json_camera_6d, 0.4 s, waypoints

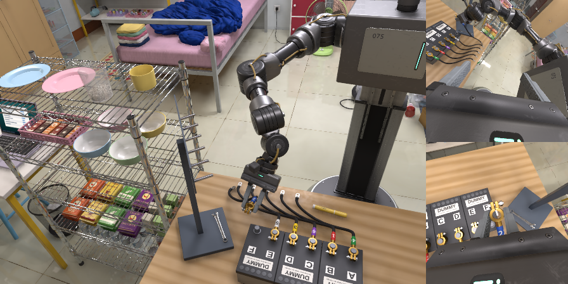R 116 200 979, -34 93 14, -88 -36 30, 28. L 626 -182 843, -75 24 62, 11 -88 47, 110. Camera 1001, -11 -76 -64
{"right": {"position": [0.116, 0.200, 0.979], "rotation": [-0.330, 0.025, -0.944, -0.882, -0.364, 0.299], "gripper": 0.028}, "left": {"position": [0.626, -0.182, 0.843], "rotation": [-0.658, -0.418, -0.626, 0.108, -0.876, 0.471], "gripper": 0.110}}

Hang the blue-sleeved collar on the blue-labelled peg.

{"right": {"position": [0.083, 0.134, 0.919], "rotation": [-0.186, -0.270, -0.945, -0.724, -0.612, 0.318], "gripper": 0.000}, "left": {"position": [0.625, -0.182, 0.843], "rotation": [-0.658, -0.418, -0.626, 0.107, -0.875, 0.471], "gripper": 0.110}}
